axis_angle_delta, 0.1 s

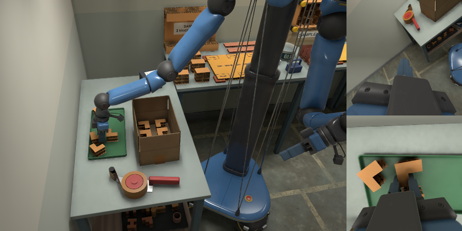R 491 -613 33, 12 -12 -99, -70 -71 1, 23. L 506 188 337, 36 -67 -65, -85 5 -52, 0. Base. Camera 1234 98 1048, -69 -30 -66, -43 90 3

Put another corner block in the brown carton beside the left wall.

right position: 0.0 0.0 0.0; gripper: 2.0
left position: 0.0 0.0 0.0; gripper: 0.0
